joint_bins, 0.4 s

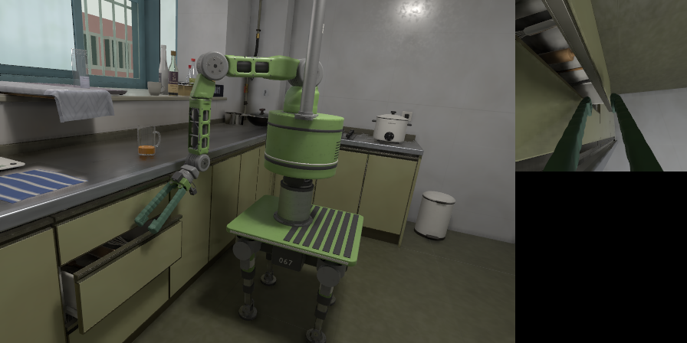R joints -45 86 93 -34 -51 -6, 447 571 225, 16 77 -62, -99 13 -9, 49. Torso joints 28. Camera -270 1359 739, 34 -90 -27, -92 -38 8

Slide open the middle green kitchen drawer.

125 140 109 129 132 131 90 128
